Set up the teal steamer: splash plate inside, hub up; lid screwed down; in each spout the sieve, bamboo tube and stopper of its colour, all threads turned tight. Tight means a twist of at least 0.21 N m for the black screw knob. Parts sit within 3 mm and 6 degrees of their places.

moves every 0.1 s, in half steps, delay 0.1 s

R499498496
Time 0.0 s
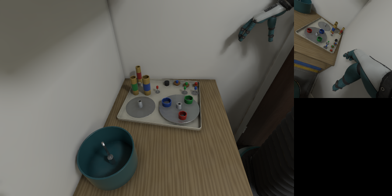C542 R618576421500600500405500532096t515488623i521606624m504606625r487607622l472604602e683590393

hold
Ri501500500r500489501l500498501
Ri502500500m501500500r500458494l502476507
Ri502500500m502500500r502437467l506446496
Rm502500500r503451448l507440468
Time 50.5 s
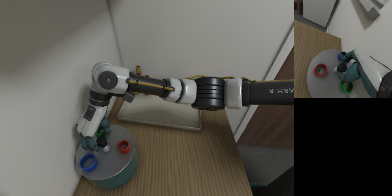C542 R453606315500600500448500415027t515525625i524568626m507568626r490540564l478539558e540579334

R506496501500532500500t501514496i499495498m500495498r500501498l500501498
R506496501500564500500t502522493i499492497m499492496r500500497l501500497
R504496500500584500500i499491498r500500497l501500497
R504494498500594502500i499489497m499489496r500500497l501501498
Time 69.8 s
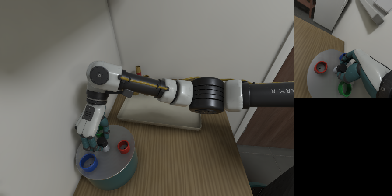C542 R453606315500600500457500410027t515525625i524566626m507567626r490540566l478539559e538577330

R504496502500538500500t501510498i499496499m499495498r500500499l501500499
R504496504502562502500t502518495i499493497m499491496r500500497l501500497
R506496501500580502500t502521494i499490497m499489496
R506496499500592502500t502519494r500500497l500500497
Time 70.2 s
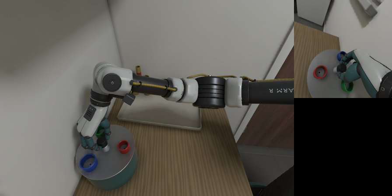C542 R453606315500600501433501426024t515527624i524566625m506567626r490540564l479539557e542580337

R504496498498596500500i498488497m500488496r500500497
R504496498500602500500r500500497l500501498
R504496500500610500500r500500497l501501498
R504496500500618502500
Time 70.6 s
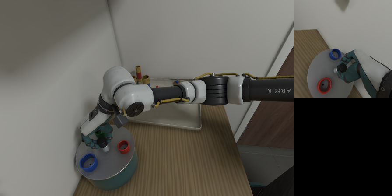C542 R453606315500600500402500479024t515527624i524565626m506567626r490540560l479540554e549584345

R504496502500622500500t502519494r500501497l500501498
R504496502500624500500
R504494500502628498500
R506494497502624498500r499501499l500501499
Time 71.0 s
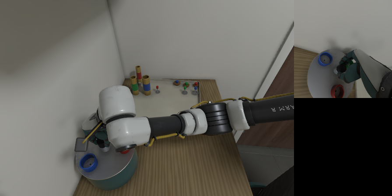C542 R453606315499600499416500554024t516526624i524565626m506565626r490541557l479541552e544596324

R506494497502616498500
R506494499502600500500
R506494499502576500500r500502499
R506494499502544500500t501512497i499494498m500494498r500501500
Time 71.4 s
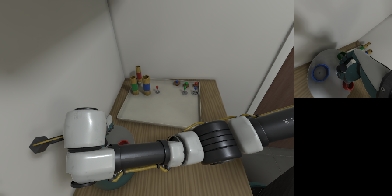C542 R453606315500600500472500596024t515526624i524565626m506565626r490541557l478542551e536589299

R506494499502504500500t500502500i500499500m500499500r500499500
R506494499500466500500t500498500i500502500m500501500
R504496500500430500500t500496500i500503500m500503500
R504496502500404500500t499496499i500503499m500503499
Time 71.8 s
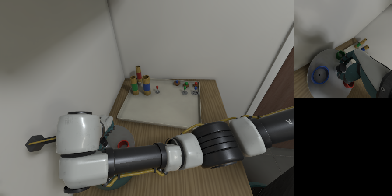C542 R453606315500600500472500596028t516525624i525568626m506568626r490541557l478542551e535586296

R502496502500386500500t499497500
R502496502500378500500t499500500
R502496500500372500500i499502500m500502500r500499502l501498503
R504494498500372500500i499501500m500501500r500499506l500499503
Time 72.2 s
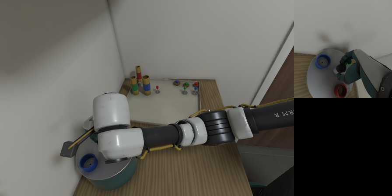C542 R453606315500600501416499554033t515522624i525570625m506570625r490541557l478542551e542596316

R504494498498376498500l500498505
R504494498498382498500l500499503
R502494498496390500500r500500502l500500503
R502492500496400500500r500500502l500500502
